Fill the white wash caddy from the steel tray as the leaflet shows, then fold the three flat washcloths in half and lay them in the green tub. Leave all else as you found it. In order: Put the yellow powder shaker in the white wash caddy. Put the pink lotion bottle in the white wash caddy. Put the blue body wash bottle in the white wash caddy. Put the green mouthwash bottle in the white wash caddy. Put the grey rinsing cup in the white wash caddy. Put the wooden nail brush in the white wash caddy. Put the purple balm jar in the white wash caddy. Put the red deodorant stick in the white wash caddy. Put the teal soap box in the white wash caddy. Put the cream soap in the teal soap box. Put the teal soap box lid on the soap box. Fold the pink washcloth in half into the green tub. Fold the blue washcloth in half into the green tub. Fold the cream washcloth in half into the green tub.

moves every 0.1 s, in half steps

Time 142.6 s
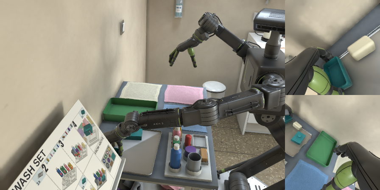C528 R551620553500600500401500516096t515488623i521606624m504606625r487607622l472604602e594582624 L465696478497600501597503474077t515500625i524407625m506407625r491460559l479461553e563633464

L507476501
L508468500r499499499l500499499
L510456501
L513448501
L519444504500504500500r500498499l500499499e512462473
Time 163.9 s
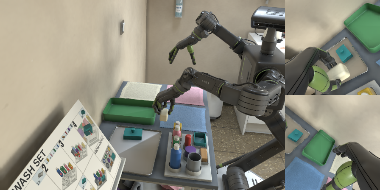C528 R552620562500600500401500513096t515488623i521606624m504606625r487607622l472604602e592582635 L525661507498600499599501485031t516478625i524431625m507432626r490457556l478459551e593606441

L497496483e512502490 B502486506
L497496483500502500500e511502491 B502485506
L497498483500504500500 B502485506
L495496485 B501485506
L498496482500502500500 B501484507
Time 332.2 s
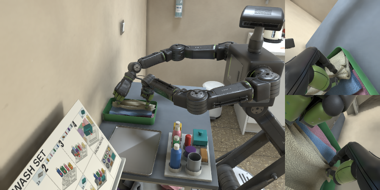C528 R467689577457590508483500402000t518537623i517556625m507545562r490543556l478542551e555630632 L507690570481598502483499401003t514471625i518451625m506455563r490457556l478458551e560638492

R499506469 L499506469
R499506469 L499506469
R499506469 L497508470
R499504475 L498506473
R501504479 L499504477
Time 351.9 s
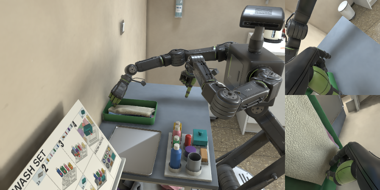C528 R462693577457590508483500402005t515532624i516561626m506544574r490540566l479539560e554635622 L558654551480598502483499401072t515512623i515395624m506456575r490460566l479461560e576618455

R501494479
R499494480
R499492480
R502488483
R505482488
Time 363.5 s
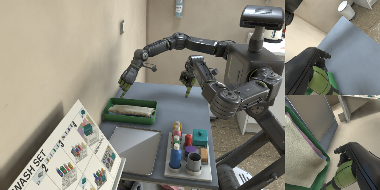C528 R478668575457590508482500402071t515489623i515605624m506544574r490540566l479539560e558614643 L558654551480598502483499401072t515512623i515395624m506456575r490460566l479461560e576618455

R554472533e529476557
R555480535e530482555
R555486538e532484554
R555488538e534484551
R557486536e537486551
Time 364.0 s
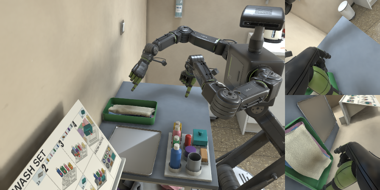C528 R493663584456590508482500402072t515488623i515605624m506544574r490540566l479539560e567608658 L557654551480598502483499401072t515512623i515395624m506456575r490460566l479461560e576618455

R557486536e539492549
R558488537e540494548
R558488537e543498548
R555486538e543496542
R555488538
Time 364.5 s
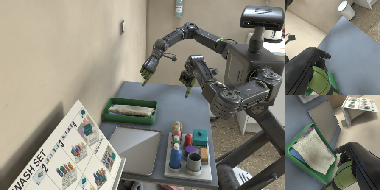C528 R508660594456590508482500402072t515488623i515605624m506544574r490540566l479539560e579606671 L558654551480598502483499401072t515512623i515395624m506456575r490460566l479461560e576618455

R557488536
R557486536
R557486536
R557486536
R555488535
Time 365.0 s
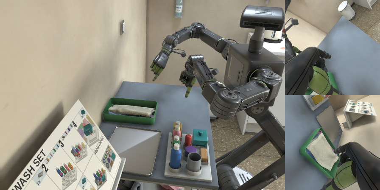C528 R523657604456590508482500402072t515488623i515605624m506544574r490540566l479539560e593609682 L558654551480598502483499401072t515512623i515395624m506456575r490460566l479461560e576618455

R551488533
R543490527
R536490523
R528492517
R520494511
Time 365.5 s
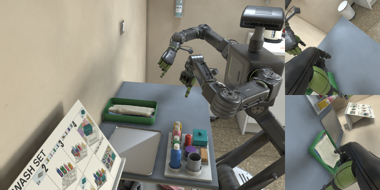C528 R533655612456590508482500402072t515488623i515605624m506544574r490540566l479539560e605613688 L558654551480598502483499401072t515512623i515395624m506456575r490460566l479461560e576618455

hold
hold
R501498499
hold
hold
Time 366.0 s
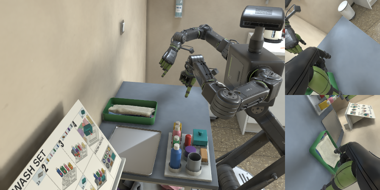C528 R534655612457590508482501402072t515488623i515605624m506544574r490540566l479539560e606613689 L557654551480598502483499401072t515512623i515395624m506456575r490460566l479461560e576618455

hold
hold
hold
hold
hold
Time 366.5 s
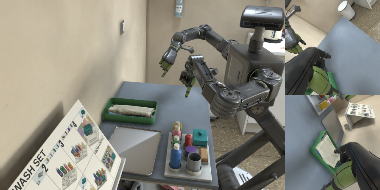C528 R534655612457590508482501402072t515488623i515605624m506544574r490540566l479539560e606613689 L558654551480598502483499401072t515512623i515395624m506456575r490460566l479461560e576618455

hold
hold
hold
hold
hold
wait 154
done
